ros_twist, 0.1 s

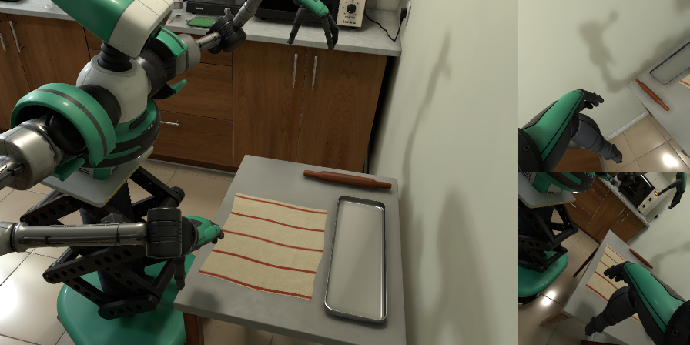R 384 -294 888, -1 7 -100, -3 100 7, 96, tips 15 -11 123, 21 104 125, 4 105 125, -12 106 122, -28 104 103. L 485 356 1123, 0 0 -100, -100 2 0, 96, tips 15 11 123, 21 -104 125, 4 -105 125, -12 -106 122, -28 -104 103. Base. Camera 641 -802 1505, -20 79 -59, 96 27 3

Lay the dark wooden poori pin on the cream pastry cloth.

right_twist: {linear: {x: 0.000, y: -0.001, z: -0.090}, angular: {x: 0.00, y: 0.00, z: 0.00}}
right_gripper: {position: 0.080}
right_thumb: {thumb_x: 0.001, thumb_y: 0.020, thumb_z: 0.003}
right_index: {index_x: 0.000, index_y: -0.033, index_z: 0.004}
right_middle: {middle_x: 0.000, middle_y: -0.020, middle_z: 0.000}
right_ring: {ring_x: 0.000, ring_y: -0.022, ring_z: 0.001}
right_little: {little_x: 0.000, little_y: -0.015, little_z: 0.003}
left_twist: {linear: {x: 0.058, y: -0.065, z: -0.091}, angular: {x: 0.01, y: -0.01, z: -0.50}}
left_gripper: {position: 0.080}
left_thumb: {thumb_x: 0.001, thumb_y: -0.020, thumb_z: 0.003}
left_index: {index_x: -0.001, index_y: 0.033, index_z: 0.004}
left_middle: {middle_x: 0.000, middle_y: 0.019, middle_z: 0.000}
left_ring: {ring_x: 0.000, ring_y: 0.022, ring_z: 0.001}
left_little: {little_x: 0.000, little_y: 0.015, little_z: 0.003}
cmd_vel: {linear: {x: 0.000, y: 0.000}, angular: {z: 0.00}}
